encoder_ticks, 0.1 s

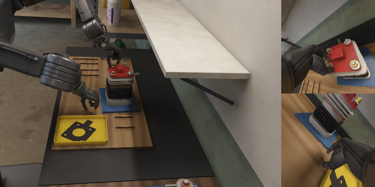R joints 91 38 -127 126 26 -66 106, 432 -105 48, -1 0 -100, 99 12 -1, 16, tips 13 19 104, 13 60 105, 5 36 62, -9 34 56, -18 33 50. L joints 116 9 -124 98 76 -72 116, 544 21 195, 0 0 -100, -91 -42 0, 11, tips 12 -23 104, 12 -55 105, 6 -37 62, -8 -34 56, -18 -33 50. Torso joints 779. Base. Camera 370 -1063 751, 24 81 -54, 97 -22 10
3085,2476,604,3485,2347,1302,3259,16,13,19,104,13,60,105,5,36,62,-9,34,56,-18,33,50,3363,2151,642,3165,2908,1229,3369,11,12,-23,104,12,-55,105,6,-37,62,-8,-34,56,-18,-33,50,779,0,0,2048

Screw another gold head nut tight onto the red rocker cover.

3085,2476,604,3485,2346,1303,3259,16,13,19,104,13,60,105,5,36,62,-9,34,56,-17,33,49,3367,2168,638,3187,2900,1230,3376,11,12,-22,105,12,-56,106,6,-37,62,-8,-34,55,-18,-33,50,779,0,0,2048
